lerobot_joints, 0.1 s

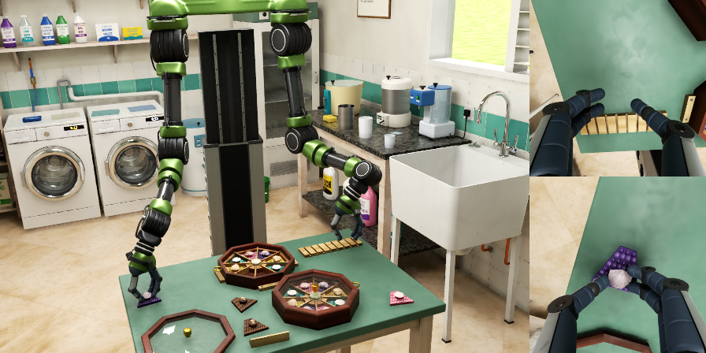R joints 13 9 63 -34 -43 -124, 527 -370 846, 0 0 -100, -64 77 0, 22, tips 0 -19 145, 12 21 146, -12 19 146. L joints 28 2 85 37 -104 68, 430 330 923, 0 -1 -100, 3 -100 1, 36, tips 0 27 146, 12 -26 147, -12 -26 146. Torso joints 834. Base. Camera 2063 -218 1747, -93 15 -33, 17 98 -4
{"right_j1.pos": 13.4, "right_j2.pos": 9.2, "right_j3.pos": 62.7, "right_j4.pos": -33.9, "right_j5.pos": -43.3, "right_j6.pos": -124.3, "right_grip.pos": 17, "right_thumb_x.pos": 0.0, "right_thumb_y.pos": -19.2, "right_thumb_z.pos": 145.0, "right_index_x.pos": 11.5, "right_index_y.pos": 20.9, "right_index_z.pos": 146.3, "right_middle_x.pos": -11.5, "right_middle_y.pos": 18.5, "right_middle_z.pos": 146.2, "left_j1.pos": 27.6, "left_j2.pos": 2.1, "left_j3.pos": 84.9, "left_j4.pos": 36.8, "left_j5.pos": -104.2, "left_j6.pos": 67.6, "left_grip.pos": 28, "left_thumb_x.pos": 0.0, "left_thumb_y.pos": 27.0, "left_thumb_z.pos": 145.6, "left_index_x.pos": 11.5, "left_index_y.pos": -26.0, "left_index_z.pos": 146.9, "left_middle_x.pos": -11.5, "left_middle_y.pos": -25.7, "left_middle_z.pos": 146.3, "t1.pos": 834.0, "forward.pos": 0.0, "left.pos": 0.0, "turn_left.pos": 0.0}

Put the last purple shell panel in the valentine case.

{"right_j1.pos": 13.4, "right_j2.pos": 8.8, "right_j3.pos": 63.8, "right_j4.pos": -33.4, "right_j5.pos": -43.9, "right_j6.pos": -124.9, "right_grip.pos": 6, "right_thumb_x.pos": 0.0, "right_thumb_y.pos": -14.0, "right_thumb_z.pos": 143.7, "right_index_x.pos": 11.5, "right_index_y.pos": 15.6, "right_index_z.pos": 145.0, "right_middle_x.pos": -11.5, "right_middle_y.pos": 15.0, "right_middle_z.pos": 145.1, "left_j1.pos": 27.6, "left_j2.pos": 2.0, "left_j3.pos": 85.0, "left_j4.pos": 36.8, "left_j5.pos": -104.2, "left_j6.pos": 67.6, "left_grip.pos": 28, "left_thumb_x.pos": 0.0, "left_thumb_y.pos": 26.4, "left_thumb_z.pos": 145.5, "left_index_x.pos": 11.5, "left_index_y.pos": -25.8, "left_index_z.pos": 147.0, "left_middle_x.pos": -11.5, "left_middle_y.pos": -26.4, "left_middle_z.pos": 146.3, "t1.pos": 833.8, "forward.pos": 0.0, "left.pos": 0.0, "turn_left.pos": 0.0}
